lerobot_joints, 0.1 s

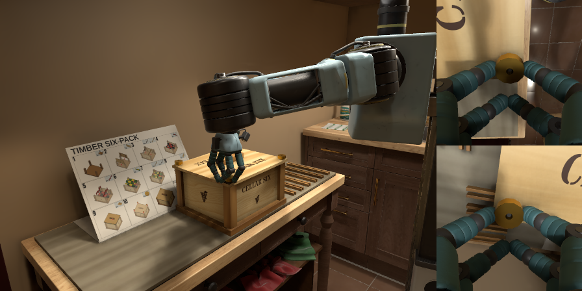R joints 72 26 -72 66 -112 88 130, 600 -173 197, 8 0 -100, 6 100 0, 21, tips 18 -18 131, 19 19 131, -19 7 127, -19 -6 127. L joints 80 46 -91 113 -103 88 -130, 429 162 196, 3 8 -100, -95 30 0, 21, tips 19 19 130, 19 -18 131, -19 -8 127, -19 5 127. Torso joints 861. Base. Camera 15 906 533, 48 -83 -27, -87 -49 -3
{"right_j1.pos": 72.0, "right_j2.pos": 26.3, "right_j3.pos": -72.2, "right_j4.pos": 66.0, "right_j5.pos": -111.7, "right_j6.pos": 87.9, "right_j7.pos": 130.3, "right_grip.pos": 18, "right_thumb_x.pos": 18.3, "right_thumb_y.pos": -18.3, "right_thumb_z.pos": 131.1, "right_index_x.pos": 18.6, "right_index_y.pos": 18.5, "right_index_z.pos": 131.0, "right_middle_x.pos": -18.6, "right_middle_y.pos": 6.7, "right_middle_z.pos": 127.1, "right_ring_x.pos": -18.6, "right_ring_y.pos": -6.4, "right_ring_z.pos": 127.0, "left_j1.pos": 79.7, "left_j2.pos": 46.0, "left_j3.pos": -91.5, "left_j4.pos": 113.1, "left_j5.pos": -103.5, "left_j6.pos": 88.3, "left_j7.pos": -129.5, "left_grip.pos": 19, "left_thumb_x.pos": 19.0, "left_thumb_y.pos": 18.8, "left_thumb_z.pos": 130.2, "left_index_x.pos": 18.6, "left_index_y.pos": -18.2, "left_index_z.pos": 130.7, "left_middle_x.pos": -18.6, "left_middle_y.pos": -7.6, "left_middle_z.pos": 127.4, "left_ring_x.pos": -18.6, "left_ring_y.pos": 5.5, "left_ring_z.pos": 127.0, "t1.pos": 860.5, "forward.pos": 0.0, "left.pos": 0.0, "turn_left.pos": 0.0}

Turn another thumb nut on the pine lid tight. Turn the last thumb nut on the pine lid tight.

{"right_j1.pos": 71.1, "right_j2.pos": 26.0, "right_j3.pos": -70.5, "right_j4.pos": 66.2, "right_j5.pos": -114.5, "right_j6.pos": 91.0, "right_j7.pos": 162.3, "right_grip.pos": 5, "right_thumb_x.pos": 18.5, "right_thumb_y.pos": -8.6, "right_thumb_z.pos": 127.6, "right_index_x.pos": 18.6, "right_index_y.pos": 3.2, "right_index_z.pos": 125.2, "right_middle_x.pos": -18.6, "right_middle_y.pos": 3.7, "right_middle_z.pos": 125.5, "right_ring_x.pos": -18.6, "right_ring_y.pos": -3.2, "right_ring_z.pos": 125.5, "left_j1.pos": 81.0, "left_j2.pos": 46.0, "left_j3.pos": -92.8, "left_j4.pos": 113.2, "left_j5.pos": -104.3, "left_j6.pos": 85.4, "left_j7.pos": -161.3, "left_grip.pos": 5, "left_thumb_x.pos": 18.9, "left_thumb_y.pos": 10.7, "left_thumb_z.pos": 127.8, "left_index_x.pos": 18.6, "left_index_y.pos": -4.9, "left_index_z.pos": 126.1, "left_middle_x.pos": -18.6, "left_middle_y.pos": -4.4, "left_middle_z.pos": 126.0, "left_ring_x.pos": -18.6, "left_ring_y.pos": 2.7, "left_ring_z.pos": 126.0, "t1.pos": 860.7, "forward.pos": 0.1, "left.pos": -0.3, "turn_left.pos": 0.0}
